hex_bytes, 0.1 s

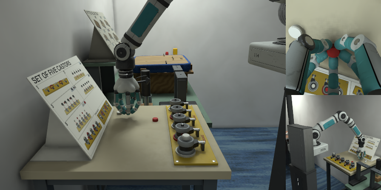R -77 362 904, -1 100 0, -46 0 -89, 19, tips 0 -17 146, 17 -6 145, 10 14 145, -10 14 145, -16 -6 145. Base. Camera 399, -1 31 95, 100 4 0

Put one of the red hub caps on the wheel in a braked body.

90479F7A6800800800FA5800800800800800800800800800800800800800800800800800800
